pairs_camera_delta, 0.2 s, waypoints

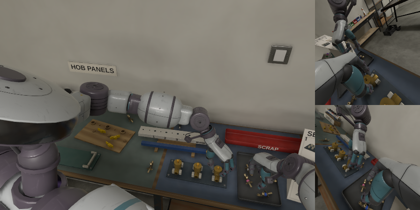R 398 294 1028, -5 75 66, -19 -66 73, 28, tips 21 24 153, 22 91 155, 9 54 93. L 265 280 1119, 3 79 61, -82 -32 47, 26, tips 22 -35 153, 34 -82 155, 9 -82 154. Base. Camera 954, -3 -81 -59

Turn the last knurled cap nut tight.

R: position x=+0 y=+0 z=+0 grip=-1 thumb thumb_x=+0 thumb_y=+1 thumb_z=+0 index index_x=+0 index_y=-1 index_z=+0 middle middle_x=+0 middle_y=+0 middle_z=+0 | L: position x=+0 y=+0 z=+1 rotation rx=+0.3 ry=+13.8 rz=+10.7 grip=-15 thumb thumb_x=+0 thumb_y=-14 thumb_z=-3 index index_x=-1 index_y=+10 index_z=-2 middle middle_x=+0 middle_y=+7 middle_z=-2 | base forward=+0 left=+0 turn_left=+0.0
